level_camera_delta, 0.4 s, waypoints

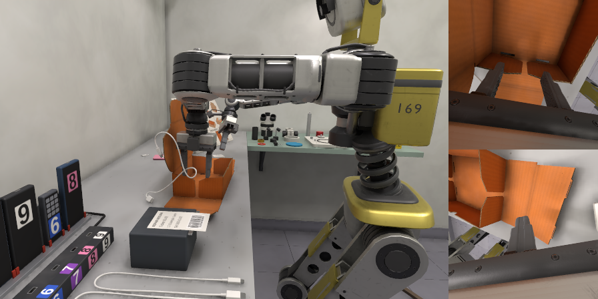R 0 267 1172, -18 85 -50, -27 45 85, 0. L -78 270 835, -1 100 0, 98 1 -18, 61. Base. Camera 354, 1 23 97, 100 -2 0

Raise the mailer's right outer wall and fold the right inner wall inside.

R492547562478528487500 L499509498500500499501 B500500500
